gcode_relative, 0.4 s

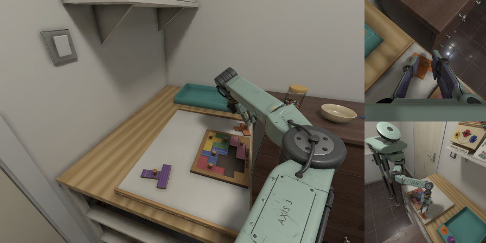R 899 -247 873, 24 -52 -82, -91 -42 0, 30. Base. Camera 245 6 1282, 83 5 -55, 6 -100 0

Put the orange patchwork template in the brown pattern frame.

G91 G1 X-0.1 Y-0.4 Z-15.3 A0.5 B0.0 C0.0 S30.3
